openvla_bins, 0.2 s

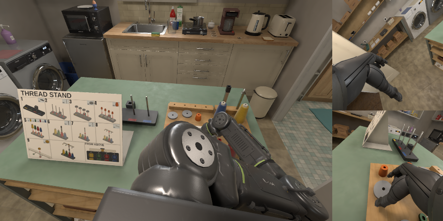R 90 167 680, -25 90 36, -80 -40 44, 47, tips 13 -2 104, 13 78 107, 5 37 63, -8 34 56, -18 33 50. L -417 224 -29, 0 74 67, 99 12 -13, 81, tips 13 10 103, 18 -89 104, 3 -90 105, -11 -90 102, -24 -88 86. Base. Head -80 42. Camera 615, 0 -74 -67

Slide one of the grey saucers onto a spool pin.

128 133 132 128 128 128 145 128 128 128 128 128 128 128 128 128 128 128 128 128 128 128 128 128 128 128 128 128 255 128 128 128 128 128 128 128 128 128 128 128 128 128 128 128 128 128 128 128 128
